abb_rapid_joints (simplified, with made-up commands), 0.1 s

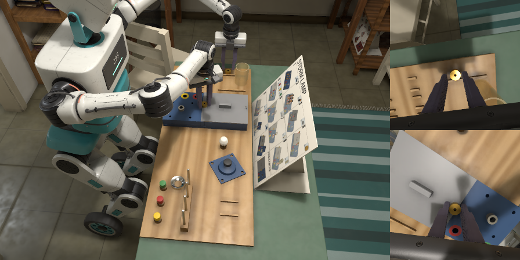R joints 102 -2 -99 76 -76 83 -43, 443 74 72, 0 0 -100, -87 -49 0, 26. L joints 114 51 -123 87 106 -77 125, 507 344 51, 0 0 -100, 100 9 0, 34. Torso joints 256. Base. Camera 604 -866 1049, -13 63 -77, 98 19 -2
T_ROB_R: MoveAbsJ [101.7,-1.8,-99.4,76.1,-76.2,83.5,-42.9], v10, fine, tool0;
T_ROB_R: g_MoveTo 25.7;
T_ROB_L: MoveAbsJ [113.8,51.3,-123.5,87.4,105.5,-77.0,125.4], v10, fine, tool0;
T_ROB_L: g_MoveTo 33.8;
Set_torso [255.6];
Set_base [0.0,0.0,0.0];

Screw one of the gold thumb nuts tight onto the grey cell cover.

T_ROB_R: MoveAbsJ [102.8,-2.0,-100.8,75.9,-74.7,82.4,-16.4], v60, fine, tool0;
T_ROB_R: g_MoveTo 17.4;
T_ROB_L: MoveAbsJ [113.8,51.2,-123.5,87.3,105.6,-77.0,125.3], v10, fine, tool0;
